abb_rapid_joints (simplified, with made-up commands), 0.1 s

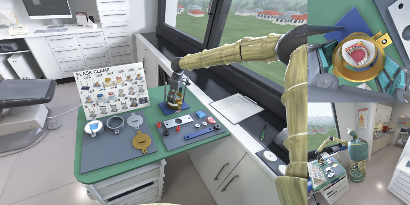R joints 116 31 44 86 -63 -62 -14, 849 -213 85, 0 0 -100, -81 59 0, 98. Torso joints 543. Base. Head -5 40. Camera 135 -8 656, 76 -7 -64, -9 -100 0
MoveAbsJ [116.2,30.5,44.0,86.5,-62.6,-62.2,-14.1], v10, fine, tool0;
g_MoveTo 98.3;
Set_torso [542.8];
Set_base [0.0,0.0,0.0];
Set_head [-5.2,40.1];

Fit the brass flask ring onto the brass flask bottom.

MoveAbsJ [116.0,30.5,43.8,86.5,-62.6,-61.9,-14.1], v30, fine, tool0;
g_MoveTo 88.4;
Set_base [0.1,0.0,0.0];
Set_head [-5.3,40.1];
